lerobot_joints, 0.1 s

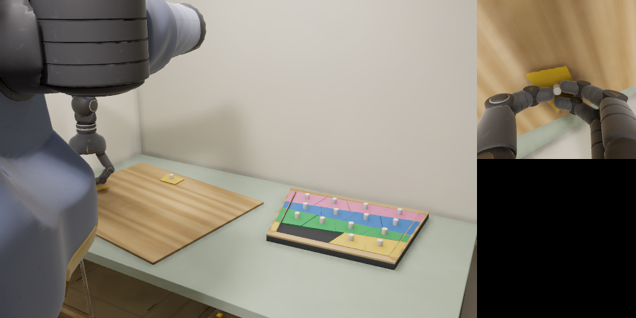R joints 89 4 -111 71 -69 8 44, 835 124 22, -3 3 -100, -42 90 4, 3, tips 0 -15 158, 15 14 160, -15 7 158. Torso joints 763. Base. Camera -516 -470 600, 94 8 -33, 8 -100 0
{"j1.pos": 89.2, "j2.pos": 3.5, "j3.pos": -111.0, "j4.pos": 70.9, "j5.pos": -68.6, "j6.pos": 7.9, "j7.pos": 43.6, "grip.pos": 2, "thumb_x.pos": 0.0, "thumb_y.pos": -14.8, "thumb_z.pos": 157.9, "index_x.pos": 15.2, "index_y.pos": 14.3, "index_z.pos": 160.2, "middle_x.pos": -15.2, "middle_y.pos": 6.9, "middle_z.pos": 158.2, "t1.pos": 762.9, "forward.pos": 0.0, "left.pos": 0.0, "turn_left.pos": 0.0}

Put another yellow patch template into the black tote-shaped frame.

{"j1.pos": 90.7, "j2.pos": 5.7, "j3.pos": -109.9, "j4.pos": 74.3, "j5.pos": -69.8, "j6.pos": 7.9, "j7.pos": 44.5, "grip.pos": 0, "thumb_x.pos": 0.0, "thumb_y.pos": -9.9, "thumb_z.pos": 155.9, "index_x.pos": 15.2, "index_y.pos": 8.2, "index_z.pos": 158.1, "middle_x.pos": -15.2, "middle_y.pos": 6.3, "middle_z.pos": 158.2, "t1.pos": 762.9, "forward.pos": 0.0, "left.pos": 0.0, "turn_left.pos": 0.0}
